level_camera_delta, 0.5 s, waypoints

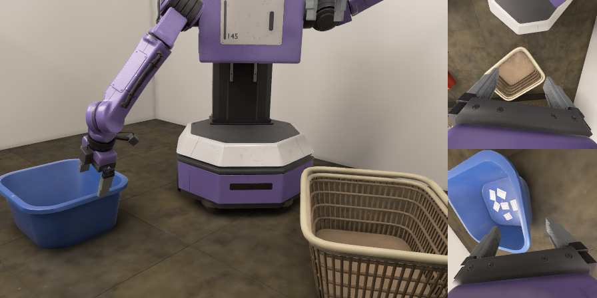R -350 402 981, -31 90 29, 66 43 -62, 94. L 280 -34 1129, 0 100 0, 86 0 52, 94. Camera 610, 0 30 95, 100 -2 0

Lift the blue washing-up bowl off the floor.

R469592527500501500473 L500500500
